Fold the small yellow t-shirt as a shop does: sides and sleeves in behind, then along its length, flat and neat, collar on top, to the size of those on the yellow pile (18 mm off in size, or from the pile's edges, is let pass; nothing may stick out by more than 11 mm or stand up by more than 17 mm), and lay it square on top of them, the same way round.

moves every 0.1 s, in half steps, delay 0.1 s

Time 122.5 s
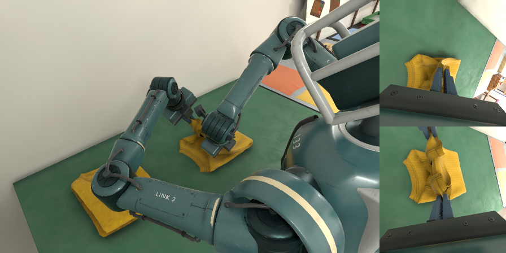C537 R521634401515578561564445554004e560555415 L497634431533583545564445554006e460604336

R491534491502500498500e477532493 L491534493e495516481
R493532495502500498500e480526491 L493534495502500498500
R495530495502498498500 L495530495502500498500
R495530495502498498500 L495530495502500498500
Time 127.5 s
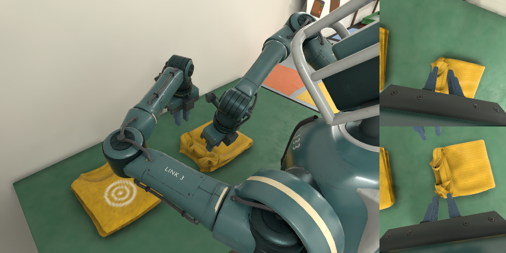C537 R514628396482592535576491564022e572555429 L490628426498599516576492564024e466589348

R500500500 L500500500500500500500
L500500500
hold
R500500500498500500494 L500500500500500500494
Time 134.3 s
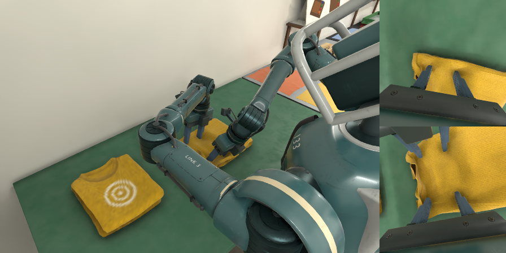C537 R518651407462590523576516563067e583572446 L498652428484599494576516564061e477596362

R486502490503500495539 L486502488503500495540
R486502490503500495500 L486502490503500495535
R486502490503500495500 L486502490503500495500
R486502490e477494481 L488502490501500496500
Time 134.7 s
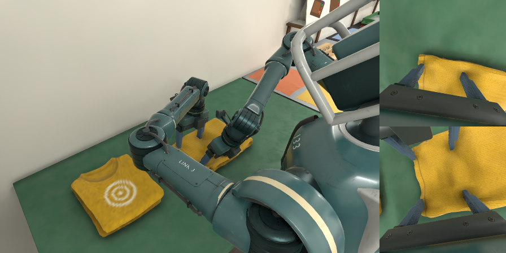C537 R515651404466590526576511564103e577572442 L495652426488599497576511564097e473597358

R488504490502500498500e482494487 L491502491502500498500
R491502493 L491502493502500498500
R495502495
R498502498
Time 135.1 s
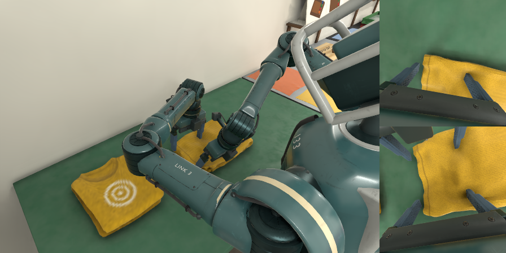C537 R513651403467590528577508564110e574571440 L493653424490600498576509564110e471597355

hold
R498502500500500500500
hold
hold
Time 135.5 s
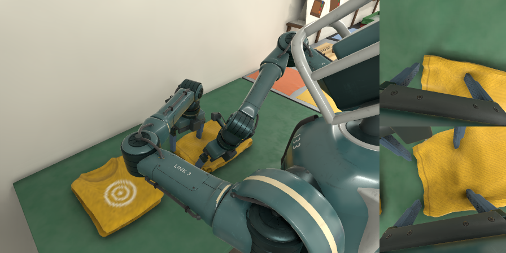C537 R513651403468590528577508564110e574571440 L493653424490600498576509564110e471597355

R500498500498500500460 L500498500500500500460
R500496500498500500460 L500496500500500500460
R500492500498500502460 L500490500500500500460
R500488500500500502490 L500484500
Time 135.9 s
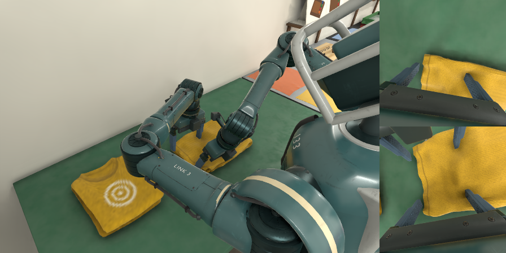C537 R513650403468591527577508564097e575571440 L493652424490600498576508564110e471597355

R500480502500500502490 L502478502
R500476502500500500490 L502476502
R503472504498500500490 L505472503500500502460
R505472505498500500474 L505470505500500502460
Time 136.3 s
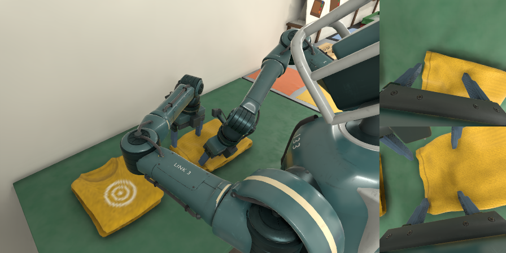C537 R513646403467590527576509564066e577568441 L494647424490600498576509564090e471595356

R509470507 L509468509500500502460
R512470510 L514468512500502502467
R519472515 L519470519
R525476520 L524474523500500502500
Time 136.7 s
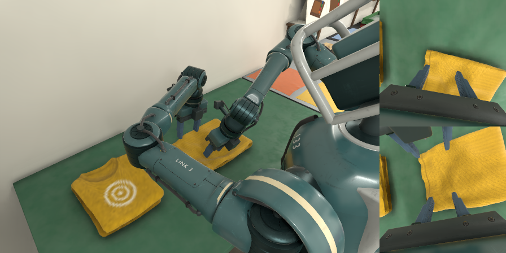C537 R515640405467590527576509564044e582565443 L496641427489599499577509564054e474591359

R532478523500500502500 L531478528
R537480527e553486518 L535482531502500502500e531482530
R541486530e558490519 L538488535503500504500
R544490534498500500500e562496521 L538490539503500504500
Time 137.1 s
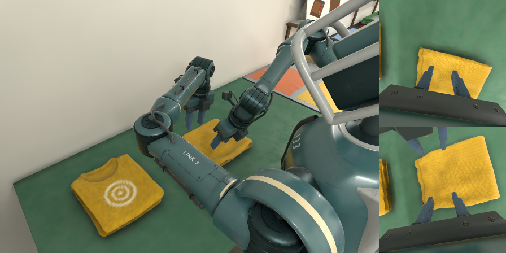C537 R522635410465590527576510564044e593563447 L502636433487599500576510564044e481588365

R546494535 L543496540
R546498535 L543500540502500502500
R544502534 L540504536503500504500
R542506534 L538506535503502504500
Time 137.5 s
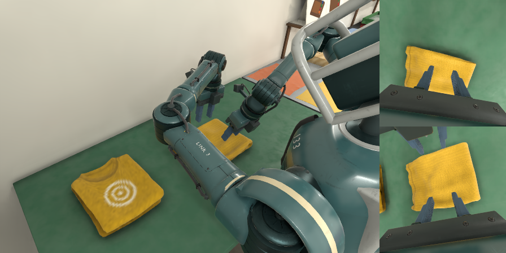C537 R532634417465590526576511564044e607564451 L511635441486599501576511564044e492587373

R539508532 L535508533502502502500
R537510531 L533510529504500501500
R533510527e552510506 L530512526
R528510526e547508503 L528512524502500502500
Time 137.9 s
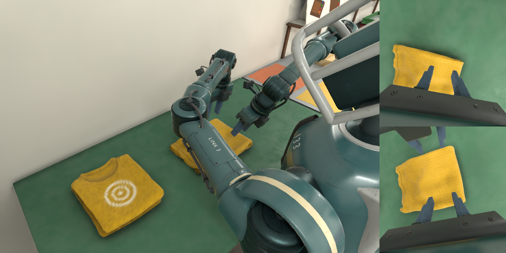C537 R540636424465590526576511564044e619567453 L519637448484599503576511564044e501588377

R526510522e543510503 L526512522502500502500
R523510521 L523510521502500502500
R521510519500500500500 L521508517502500502500
R519508515 L516508514
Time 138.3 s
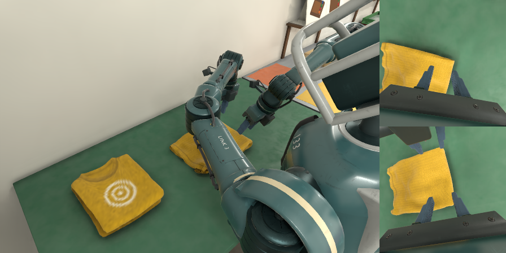C537 R546638429465590526576511564044e627570453 L524639452483598504576511564044e508589380

R516506512 L514506512
R512506510 L511506508502500502500
R507504507 L507504507
R503502504 L503502504
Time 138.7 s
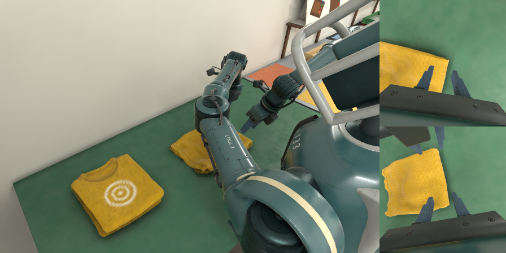C537 R549640432465590526576511564044e631572453 L527641455482598505576511564044e512590381

R502502502
hold
R500500500
hold
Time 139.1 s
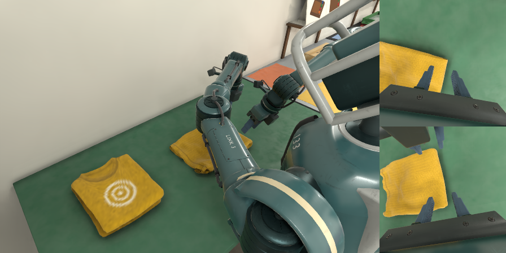C537 R549640432465590526576511564044e632572453 L527641455482598505576511564044e512590381

hold
R500504498 L500504500
R497508496 L498510500
R497510496 L496512499
R497508496 L496512499
R497510496 L498512498
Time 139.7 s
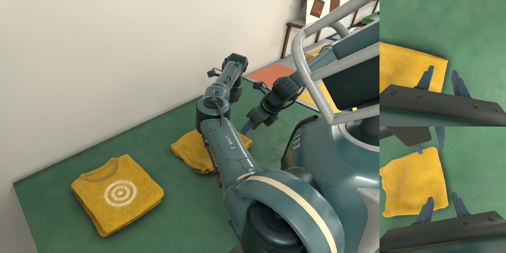C537 R549641431465590526576511564044e630573454 L527643455482598505576511564044e511591381

R498512498 L500512498
R500512500 L500512500
R500510500 L500512500
R500510500 L500512500
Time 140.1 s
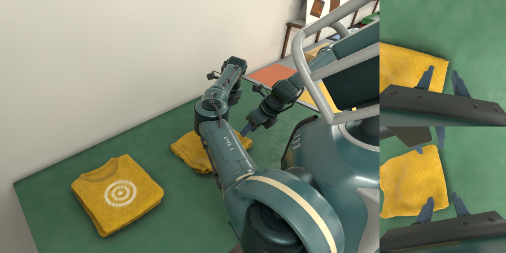C537 R549644431465590526576511564044e629574454 L526645455482598505576511564044e511593381

R500512500 L500512500
R500512500 L500512500
R500512500e494498501 L500512500
R500512500 L500510500
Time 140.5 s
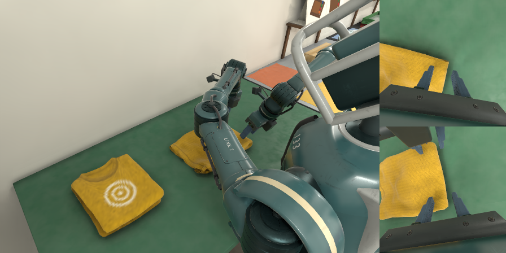C537 R548646431465590526576511564044e628575455 L526648455482598505576511564044e511594381

R500510500502500500500 L500510500
R502512500 L500512500
R502512500 L500512500
R500512500 L500512500
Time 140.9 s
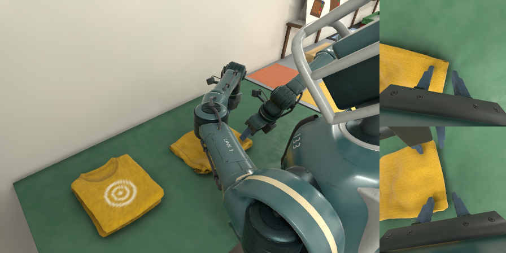C537 R549649431465590527576510564044e627575455 L526650455482598505576511564044e511595381

R500512500 L500512500
R500512500 L500512500
R500512500 L500512500
R500510500 L500510500
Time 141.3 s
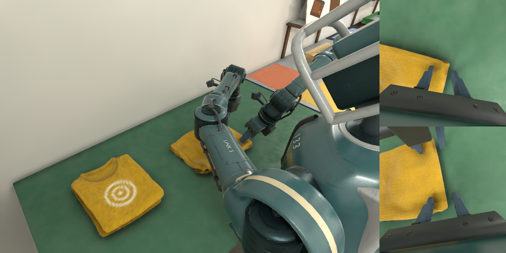C537 R549651431466590527576510564044e626577455 L526653455482598505576511564044e511596381

R500510500 L500510500
R500508500 L500510500
R500508500 L500508500
R500508500 L500508500
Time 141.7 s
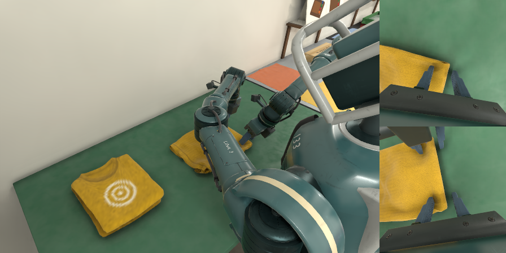C537 R549653431465590527576510564044e626578456 L526655455482598505576511564044e511597381

R500508500 L500508500
R500500500 L500498500
hold
hold
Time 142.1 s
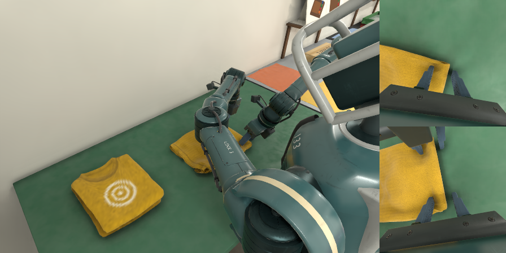C537 R548653431465590527576511564044e626578456 L527655454482598505576511564044e511597381

hold
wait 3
L500504502
R500502500
R500504500
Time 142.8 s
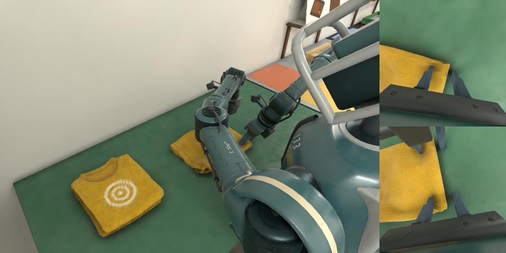C537 R548653431465590527576510564044e626578456 L527655455482598505576511564044e512598381

L498502500
hold
L498504500
R498504500
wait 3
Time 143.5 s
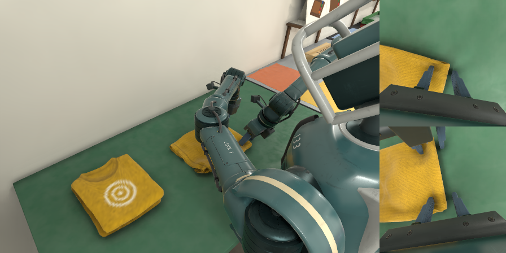C537 R548653431465590527576511564044e626578456 L526655455482598505576511564044e512598381

R500504500500500500476 L498504500500500498476
R498502498 L496502499
R495502497 L493502495500500500500
R493504495500500498500 L493502495
R493504495 L493504495
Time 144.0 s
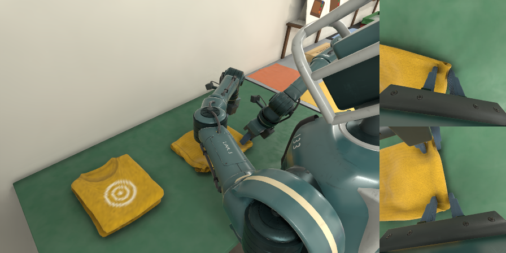C537 R547653430465590527576511564021e624578456 L525655454482598505576511564020e510598380

R493502495 L491504495
R493504495 L491502495
hold
hold
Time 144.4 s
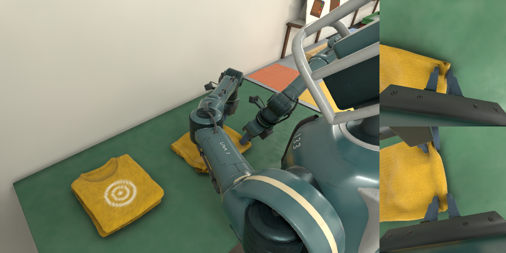C537 R546653429465590527576510564020e622578456 L524655453482598505576511564020e508598380

R500500500 L500500500
hold
hold
hold
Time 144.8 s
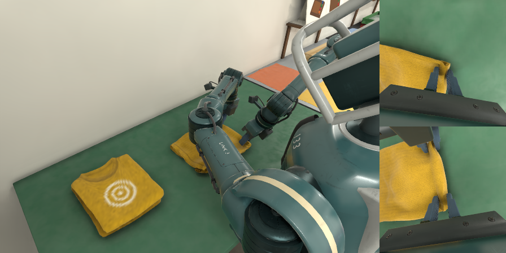C537 R546653429465590527576510564020e622578456 L524654453482598505576511564020e508598380

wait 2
R498502500500500500493 L498502500500500500493
R498502498 L496502499
R498502498500500500493
R498502498 L496502499500500500495
R498504498500500500496 L496502499
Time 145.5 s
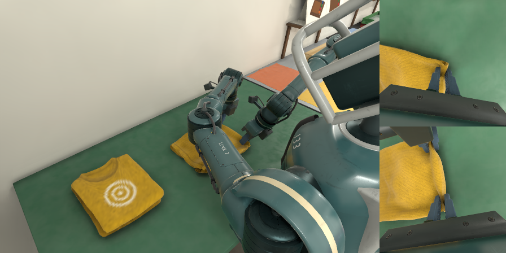C537 R546652429465590527576511564010e621578456 L524654452482598505576511564010e507598380

R496504499 L495502497500500500496
L496502499
R498504498 L496504499
R498506498498500498497
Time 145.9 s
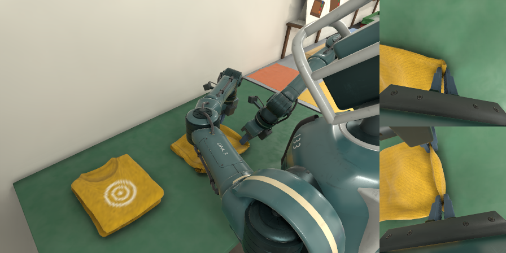C537 R545652428465590527576510564007e621578456 L523654452482598505576511564008e506597379

L498504500500500500497
hold
R500504500500500500500
hold
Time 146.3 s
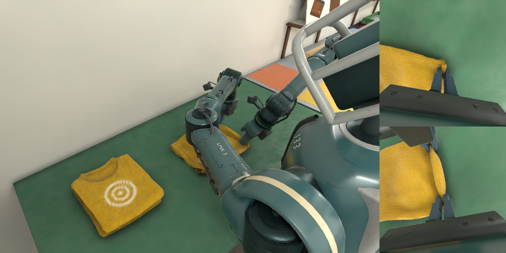C537 R545652428465590527576510564007e620578456 L523654452482598505576510564007e505598379

hold
hold
R498504500 L498502502
R498502500496502501500 L498498502500498502500
R498498500 L498494500
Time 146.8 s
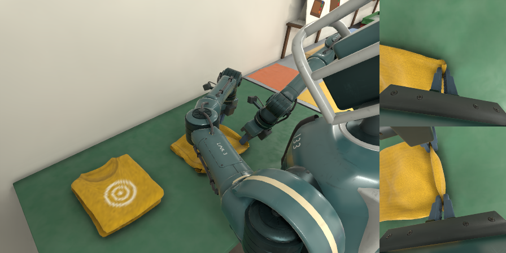C537 R545652428465590527576511564007e620578456 L523654452482598505576511564007e506597379

R498494498 L498492500498500502500
R498488498498500500500 L496486499
R498482498496500503500 L498482498498500502500
R498478498 L498476498498500502500
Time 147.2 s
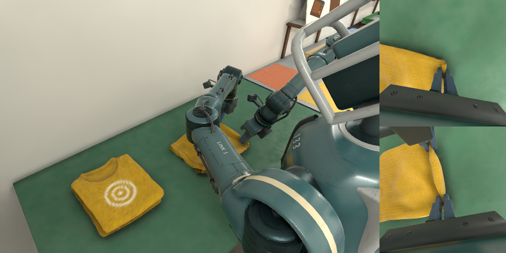C537 R545650428465590525576512563007e622577456 L523651451481598504576512564007e506596379

R495474497498500502500 L498474498498500502500
R493470497498500502500 L495470497499500504500
R495468497496500503500 L495468495497500505500
R493466497497500505500e511480494 L495464495
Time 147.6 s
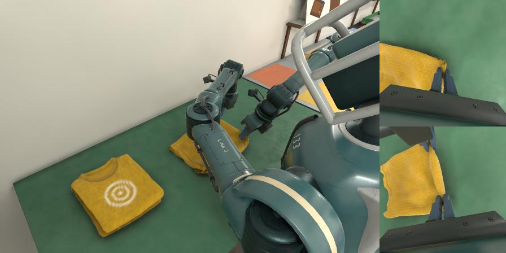C537 R544644427463590523576515563006e623574455 L522645451478598503576515564007e506592380

R493462495497500505500 L495464493496500503500
R491460493 L491460493
R491458493498500502500 L491456493498500502500
R489456492 L488454490498500502500
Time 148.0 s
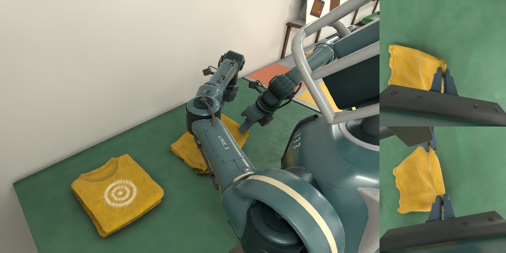C537 R542635426461589522576518563006e625570454 L520636449477597501575517564007e506588379

R486452488 L486454488
R482452487 L484452486
R482452487500500498500e480464487 L481450485
R479452485502500498500 L481450483502500498500
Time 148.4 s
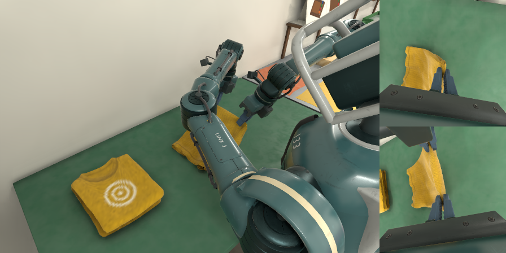C537 R539625423461590522576518563006e622564452 L517626447476597501575518563007e502583377

R477450483504500497500 L477450481e471470480
R475452482 L475452480504500497500
R475452480504500497500 L475454480504500497500
R472456478503500495500 L474456478503500495500e468472477
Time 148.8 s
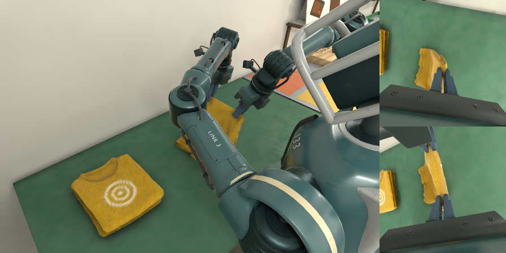C537 R534614419463590524576515564006e615557448 L512616442479598503576514564007e495577373

R472458478503500495500 L472456476501500496500e469464470
R472458478504500497500 L472456476503500495500e469466470
R470460476503500495500 L472460476503500495500e469470468
R470462476505500495500 L472462476503500495500e470470466
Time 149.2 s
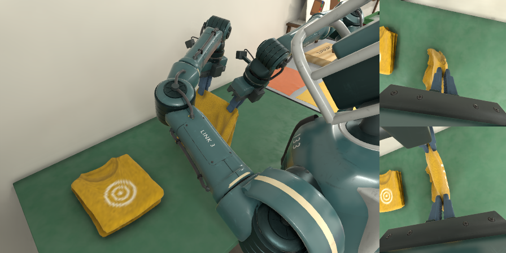C537 R527604413467591526576510564006e606550444 L505605437482598506576510564007e488570367

R470464476505500495500 L472464476503500495500e473474468
R472464478505500495500 L472464476505500493500
R473466480505500495500 L472466478505500493500
R475468480505500495500 L475468480505500493500
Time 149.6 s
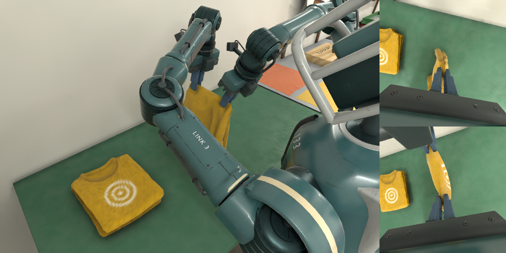C537 R521598409470591529577505564006e598545437 L500599432486599509576505564007e482566360

R477470481505500495500 L477468481505500493500
R477470481505500493500 L479470481505500493500
R479472483505500493500 L479472483505500495500
R481474485505500495500 L481474485505500495500
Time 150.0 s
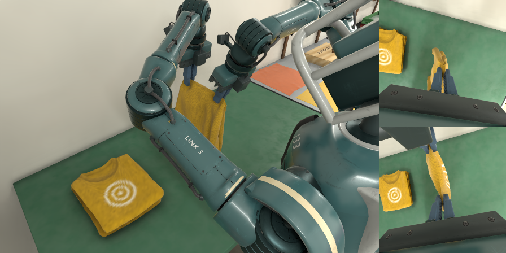C537 R516591405475591533577498564006e591542431 L495592428491599514576498564007e478565355

R484476486505500495500 L483476484505500495500
R484480486505500495500 L486478486503500493500
R486482488505500495500 L486482488503500495500
R489484492503500495500 L489484492503500495500
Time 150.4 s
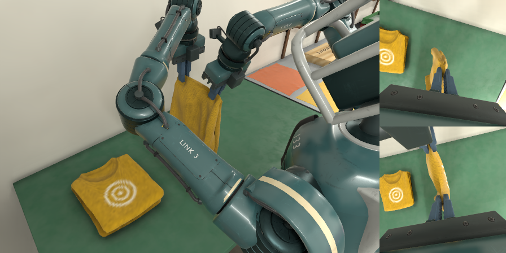C537 R513587402478591536576494564006e586539426 L492588425495599516576494564007e475564351

R489486494504500497500 L491486491503500495500
R491488493504500497500 L491488493
R493490495 L493490495502500498500
R495494497 L495494497
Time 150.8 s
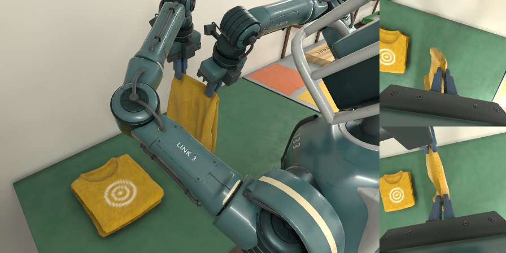C537 R511584401479590538576491564006e584538423 L490585424497598518576491564007e474564349

R498498498502500498500 L498498498502500500500
hold
L500498500
hold
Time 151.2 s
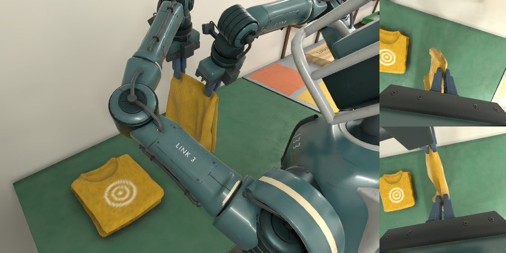C537 R511584401480590538576490564006e583538422 L490585424497598518576490564007e473564349

L500500500
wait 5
R500496498 L500498498502500498500
R499494496 L497498496502498498500
R499496494500498500500 L495498495
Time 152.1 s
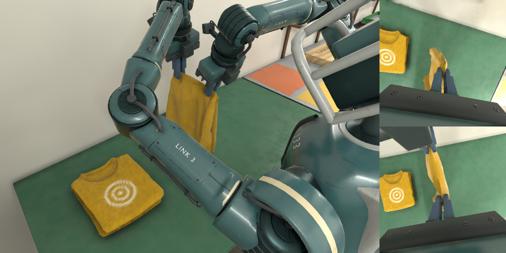C537 R511583400480590538576490564006e583538422 L489585423498598519576489564007e473564348

R497498496502496500500 L495500495500496498500
R495498497502494500500 L493500495502494498500
R495498497502494500500 L491498493502494498500e494494487
R495500495502492498500 L489498492502494498500
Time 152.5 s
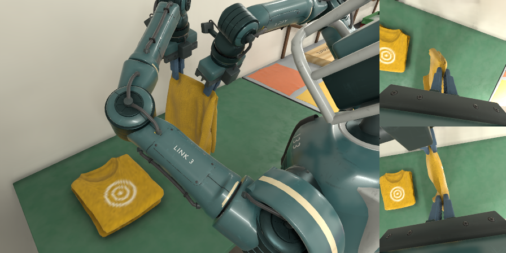C537 R510583399479590538573489567006e583538421 L488584422498598520573488567007e471564346

R493500495502490498500 L486498490502492498500
R491498495502490498500 L484500488502490498500
R491498495502490498500 L482498487502488498500
R491496495502488498500 L481498485502486498500
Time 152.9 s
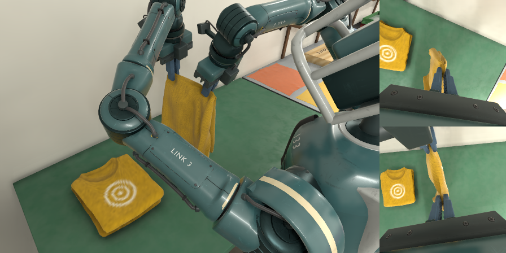C537 R509583398478590538569487571006e582538421 L485584420498598521568486572007e469564343

R489496494502486498500 L479498483502486498500
R487498494504484497500 L477498481502486498500
R487498494504484497500 L475496480502484498500
R487496494504484497500 L475496480504482497500
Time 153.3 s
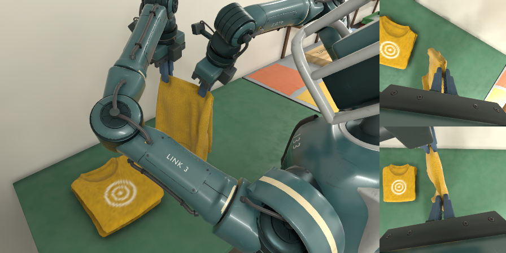C537 R506582397475590537560484578006e580539421 L480584416498598522560484578007e467565339

R485496494504482499500 L475496480504482497500
R483498493504482499500 L472498478504482497500
R483496493504480497500 L470496476504480497500
R481496493504480497500 L470496474504480497500
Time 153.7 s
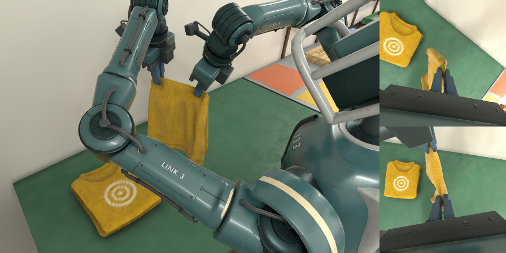C537 R503581396472589536549481585006e578540420 L474583411496597524548480585007e463566333

R481496493504480497500 L472496474504480499500
R479498495504478497500 L469498472504478499500e489500465
R479498495506478499500 L469498472504478497500e490496463
R477496495506478499500 L467496473506478497500e489502465
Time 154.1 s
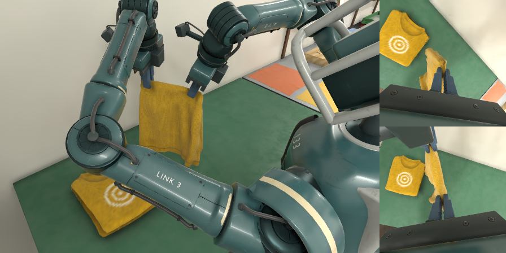C537 R498581395468588534535478591006e576541419 L468583405494596526534477591007e461566326

R477496493506476499500 L469496472506476499500
R475498496506476499500 L467496473504476499500
R473498498504476499500 L467496473504476497500
R471496498504476499500 L467496471506476497500
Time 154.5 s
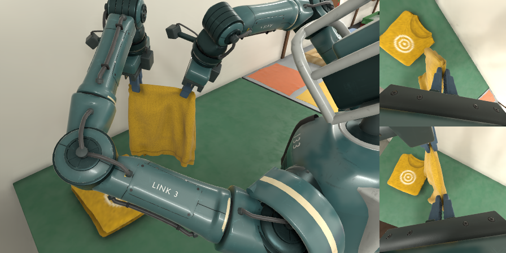C537 R493580394463587531519474595006e574543419 L461582399490595529518474595006e459568320

R471496496506476499500 L467498471506476499500
R471496496506476499500 L467498473504476499500
R469498499506474499500 L470498474504476499500
R470498501504474501500 L470498474504476501500
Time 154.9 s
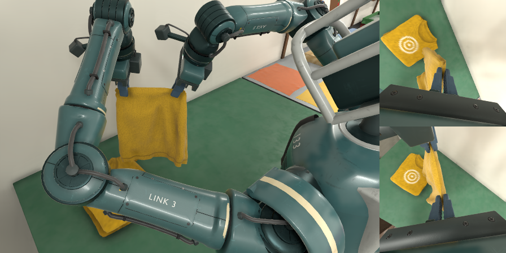C537 R487579393458586528501470595006e571545419 L454581394486594530501470595006e457569313

R470498501504476501500 L470498474504476501500
R468498501504478501500 L470498474504476501500
R468500501506476501500 L470498476504476499500e500500472
R468498501506476501500 L472500476504476499500
